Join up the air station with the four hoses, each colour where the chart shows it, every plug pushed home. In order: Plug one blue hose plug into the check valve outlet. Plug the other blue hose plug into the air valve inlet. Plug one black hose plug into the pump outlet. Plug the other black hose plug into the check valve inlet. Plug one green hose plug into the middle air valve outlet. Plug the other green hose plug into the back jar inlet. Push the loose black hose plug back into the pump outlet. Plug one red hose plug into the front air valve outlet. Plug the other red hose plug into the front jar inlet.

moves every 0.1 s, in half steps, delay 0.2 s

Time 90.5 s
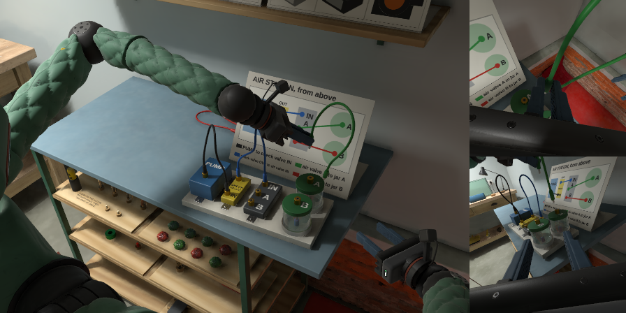C536 R562686433455512588589500546046e533613289 L537661481582556509510500401011e390618551

L515510445501496493500
L511508453501498496500
L507504465501500496500
L504502475501500496500
L500500487
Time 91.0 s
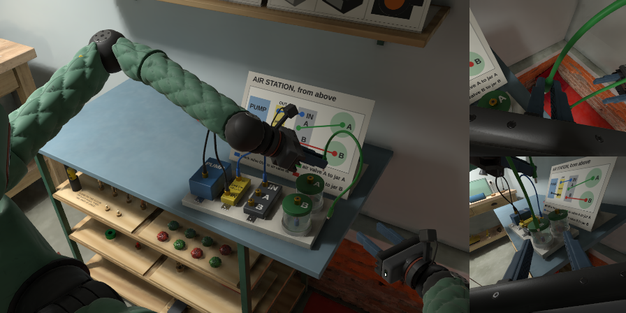C536 R562686433455512588589500546046e533613289 L542664466585551511513500401011e402621545

hold
hold
hold
hold
hold
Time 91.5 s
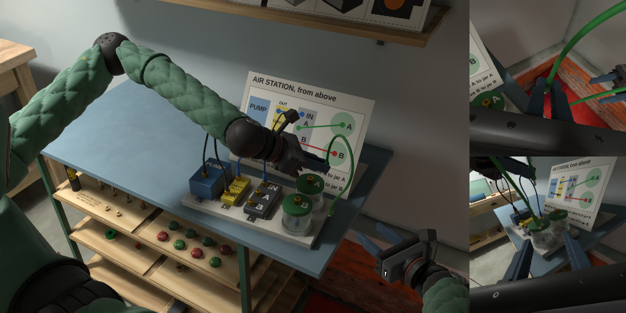C536 R562686433455512588589500546046e532613289 L543665465586550511513500401011e404622544

L497496498
hold
hold
hold
R484496510498500499500
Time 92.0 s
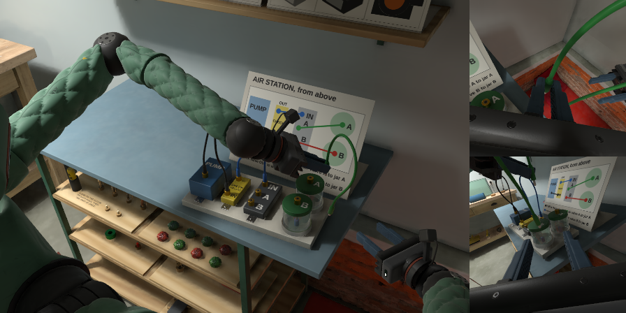C536 R562686433455512588589500546046e533613289 L543665464586550511513500401011e404622544

R473496522494500498497
R465496528492500497500e511486529
R459494534491500495500e511482534
R457494535491500495500e511484531
R459496534492500497500e513484533
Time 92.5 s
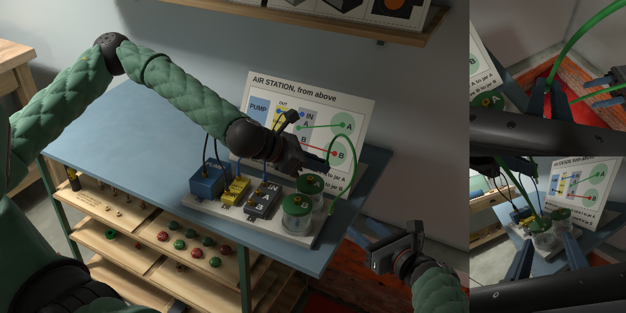C536 R557686438455517588589500546043e533611292 L543665464586550511513500401011e404622544

R467496525495500496500
R475496519495500496500
R485496509
hold
hold
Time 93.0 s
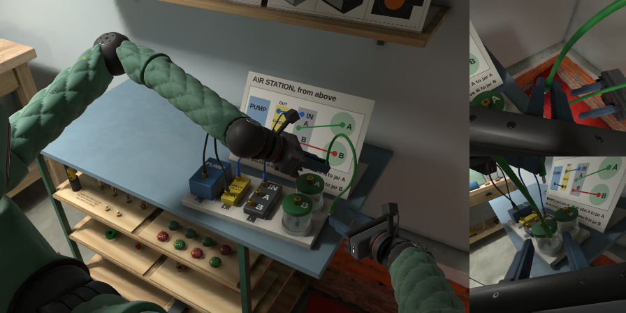C536 R548686446456523586589500546043e533606297 L543665464586550511513500401011e404622544

hold
R490498513500500500497
R485500526500500500495
R482504529e521508534
R485502526e520506533
R489498514e516508522
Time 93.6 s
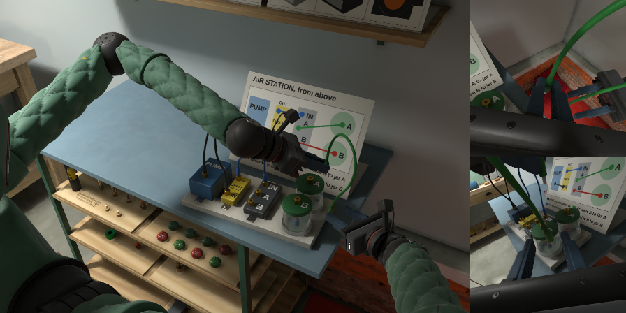C536 R547686449455523586589500546038e535607299 L543665464586550511513500401011e404622544

Re510508513
hold
R498496499498500499462
R497496500
hold
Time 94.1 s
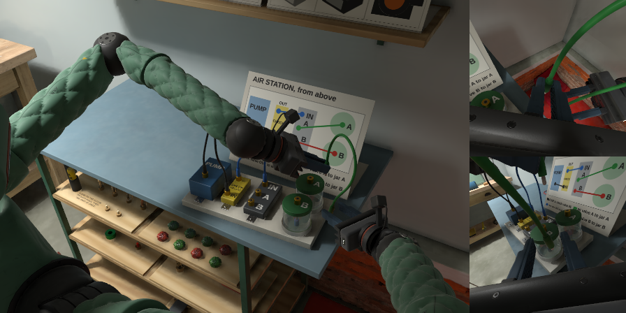C536 R545687452455523586589500546038e536606302 L543665464586550511513500401011e404622544

hold
hold
hold
hold
hold
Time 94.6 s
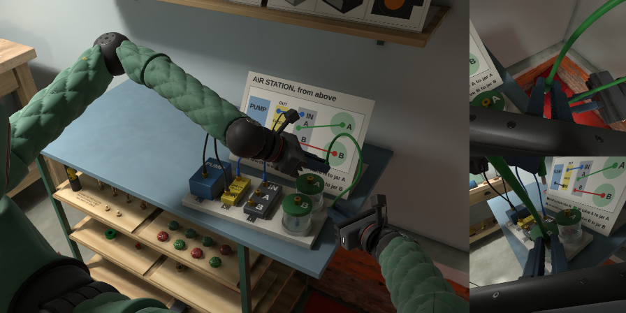C536 R545687452455524586589500546010e536606302 L543665464586550511513500401011e404622544

hold
hold
R495494519498504499500 L482506514500494500500e498504503
R492490542494508495500 L467516530500486500500e490510510
R491486564489510494500 L451522546500480500500e481518518
R488484577487512495500 L441526556500476500500e477520520
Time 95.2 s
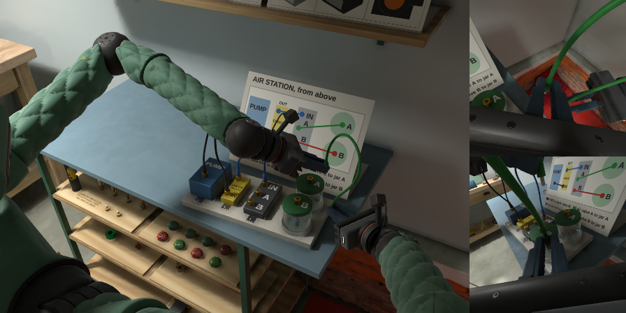C536 R545687455457525587590500544010e537604305 L540666466585550514516500401011e402622546

R488484587485516493500 L432528564500472500500e473520522
R488482587485516493500 L429528564500470500500e470516522
R489482588484516495500 L427528565500468500500e468514521
R489484585484518495500 L427528565500468500500e468516521
R488484577487516495500 L428532566500468500500e471524521
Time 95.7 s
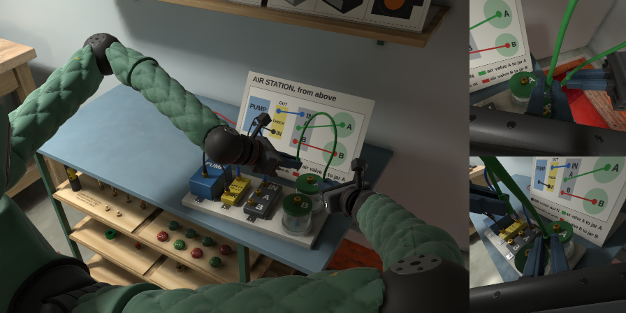C536 R542683477470539587594500533010e538592327 L524674483580550534539500408011e391625553

R489490563488512496500 L431540563502470501500e471524521
R493506545492508497500 L437554555502474501500e479534517
R496520528496506499500 L448560543500478500500e489544514
R500528510 L467562530500484500500e496544512
R499528502 L478556518500490500500e502540507
